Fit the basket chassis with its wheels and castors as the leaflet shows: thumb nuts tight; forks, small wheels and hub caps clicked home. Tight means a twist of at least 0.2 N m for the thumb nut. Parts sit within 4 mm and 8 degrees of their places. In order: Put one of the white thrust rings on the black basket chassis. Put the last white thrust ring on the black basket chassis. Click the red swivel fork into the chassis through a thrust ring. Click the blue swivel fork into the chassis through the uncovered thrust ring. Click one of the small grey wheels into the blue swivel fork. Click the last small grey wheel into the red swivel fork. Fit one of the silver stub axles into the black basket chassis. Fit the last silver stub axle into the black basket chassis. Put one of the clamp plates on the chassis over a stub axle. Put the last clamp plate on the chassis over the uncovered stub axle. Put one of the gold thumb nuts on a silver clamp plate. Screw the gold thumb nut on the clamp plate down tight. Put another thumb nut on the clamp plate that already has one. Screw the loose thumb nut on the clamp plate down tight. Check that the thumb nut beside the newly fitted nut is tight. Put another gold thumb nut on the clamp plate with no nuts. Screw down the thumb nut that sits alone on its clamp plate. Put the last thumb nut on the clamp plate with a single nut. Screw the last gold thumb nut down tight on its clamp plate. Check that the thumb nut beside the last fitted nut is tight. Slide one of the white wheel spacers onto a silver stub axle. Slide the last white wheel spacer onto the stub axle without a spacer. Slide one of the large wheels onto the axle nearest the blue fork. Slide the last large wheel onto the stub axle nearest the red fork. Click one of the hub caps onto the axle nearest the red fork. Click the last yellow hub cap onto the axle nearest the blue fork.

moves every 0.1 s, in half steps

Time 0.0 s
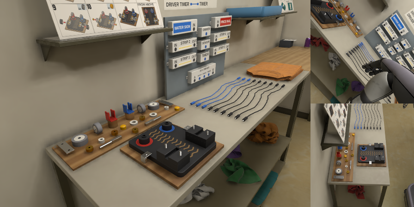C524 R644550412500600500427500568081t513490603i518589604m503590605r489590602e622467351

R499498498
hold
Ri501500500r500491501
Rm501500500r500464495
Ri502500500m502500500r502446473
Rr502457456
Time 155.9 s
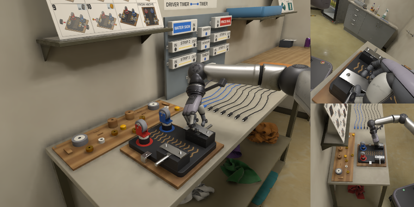C524 R533590401527593475432500427014t515522590i515557592m505537553r492536547e599549396

Rt500509497i501488495
R494498499
hold
R495498496
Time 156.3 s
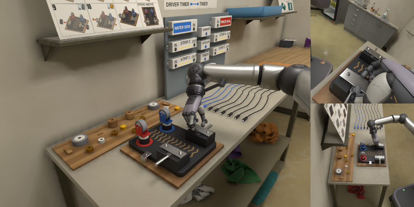C524 R533590401528593475432500427014t515521591i514557593m505537553r492536547e599549396

R495498496
R497498495
R498498494
R499500496
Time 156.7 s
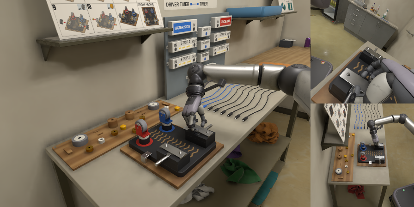C524 R533590401528593475432500427014t514521591i514556593m505537553r492536547e599549396

R501500497
hold
hold
R502504499
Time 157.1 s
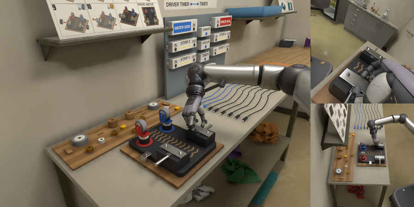C524 R533591401527593475432500427014t514521591i514556593m505537553r492536547e599549396

R502506499
R500506500
R499504498
hold
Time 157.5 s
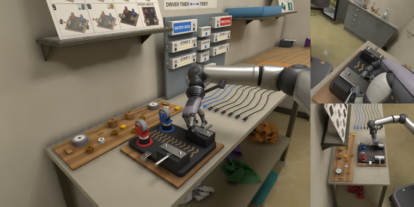C524 R533591401527593475432500427014t514521591i514556593m505537553r492536547e599549396

hold
Rt500508497i501492496
Rt500503499i500497499
Rt500499500i500501500
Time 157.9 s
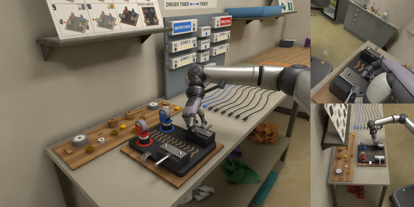C524 R533592401527593475432500427014t514521591i514556592m505537553r492536547e599549396

Rt500498500i500502500
Rt500496500i500504500
Rt499493500i499508500m500500502r500499502
Ri499508499m500500505r500499504
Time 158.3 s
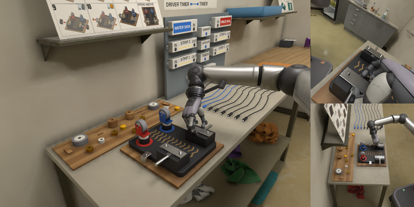C524 R533592401528593475432500427020t514516591i514560592m505537553r492536547e599549396

Rt499496499m500499506r500498505
Rm500499506r500499505
Rm500500505r500499504
R501496497m500500503r500500503
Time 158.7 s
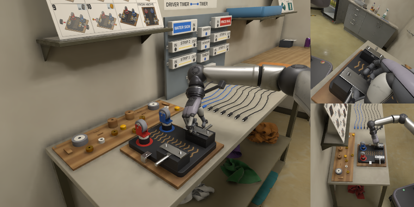C524 R533592401528593475432500427026t513513590i513566591m505536561r492534553e599549396

R501484497
R501470497r500500501
R499458498
R499456498
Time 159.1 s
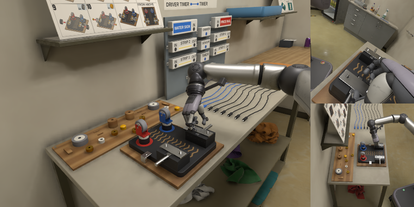C524 R533588401527593475432500427027t513512590i513566591m505536562r492534555e599549396

R499466498
hold
R501490497
hold
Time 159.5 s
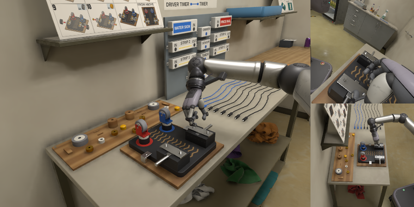C524 R533584401527593475432500427027t513512590i513566591m505536562r492534555e599548396

hold
hold
hold
Rt500499503i500502504m500500504
Rt501494509i501510511m499504519
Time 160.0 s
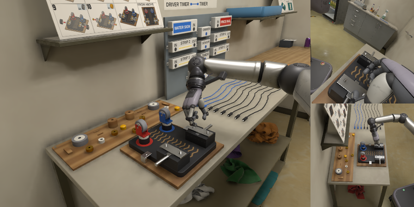C524 R533584401527593475432500427028t513512592i513568594m505536564r492534555e599548396

Rt502486513i502518513m499524538
Rt501480509i504519507m500546537
Rt501483504i505509502m501544522
Rt499491501i505504500m501532506
